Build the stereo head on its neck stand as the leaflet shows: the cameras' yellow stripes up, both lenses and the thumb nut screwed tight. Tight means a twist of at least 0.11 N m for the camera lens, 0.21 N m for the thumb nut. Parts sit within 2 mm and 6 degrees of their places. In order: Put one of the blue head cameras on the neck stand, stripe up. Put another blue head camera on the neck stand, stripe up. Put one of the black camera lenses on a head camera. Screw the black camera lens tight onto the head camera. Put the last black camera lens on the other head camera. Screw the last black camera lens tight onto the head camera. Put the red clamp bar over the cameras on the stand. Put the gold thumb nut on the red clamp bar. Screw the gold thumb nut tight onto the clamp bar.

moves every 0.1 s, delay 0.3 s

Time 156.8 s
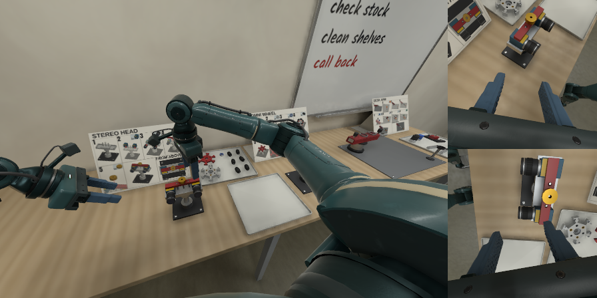C535 R472590344501600500443501582060e544555340 L422589323551574543564500423050e390585234

done
